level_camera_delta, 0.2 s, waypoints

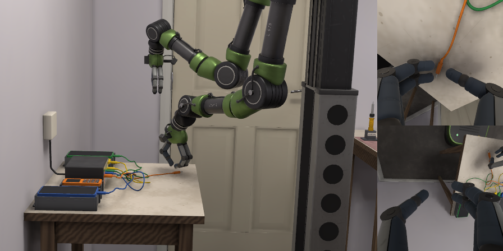R -121 265 2296, 3 99 -17, 20 -17 -96, 40, tips 0 -29 145, 12 28 147, -12 28 147. L -33 501 1990, -1 100 1, -74 -1 67, 18, tips 0 18 130, 12 -17 130, -12 -17 130. Base. Camera 1347, 1 17 98, 100 -3 0

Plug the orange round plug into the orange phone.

R500500500500500500501t500500500i500500500m500500500 L501518501500500500499t500500500i500500500m500500500
